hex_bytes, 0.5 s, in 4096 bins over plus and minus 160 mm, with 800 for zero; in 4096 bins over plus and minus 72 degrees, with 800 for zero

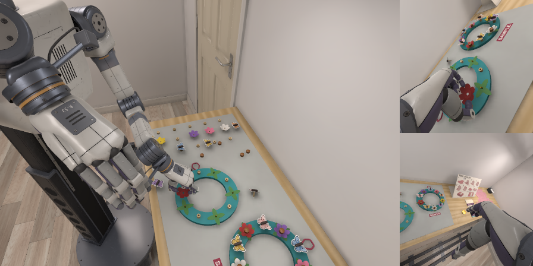R -138 294 221, 0 100 0, 87 0 -50, 96, tips 15 -12 123, 21 106 124, 4 106 125, -13 107 122, -28 104 102. L -61 734 461, 0 100 1, -99 0 16, 22, tips 16 -21 106, 17 -72 108, 7 -43 70, -10 -41 63, -21 -39 57. Base. Camera 800, 0 68 73, 100 0 0

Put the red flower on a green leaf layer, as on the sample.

80080080080080080000080080080080080080080080080080080080080080080091E79F89680580681AC8F800800800800800800800800800800800800800800800800800800
